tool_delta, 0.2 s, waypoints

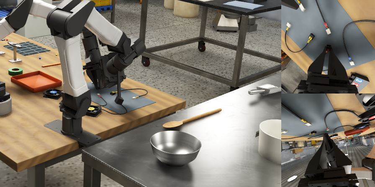R -83 619 1631, -40 60 69, -88 -3 -48, 21. L -121 660 1731, 30 94 -13, -93 32 16, 13. Camera 682, 3 37 93, 100 -7 0

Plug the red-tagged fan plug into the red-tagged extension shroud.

R500500500 L499497498500507487499
